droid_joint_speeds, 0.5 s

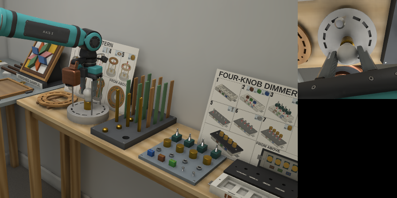R joints 19 4 100 0 76 162, 661 -212 112, 0 0 -100, -2 -100 0, 44. Camera -409 -1043 619, 83 42 -36, 47 -88 7

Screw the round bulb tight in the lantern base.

[0.00, 0.00, 0.00, 0.00, 0.00, 0.01, 0.49]
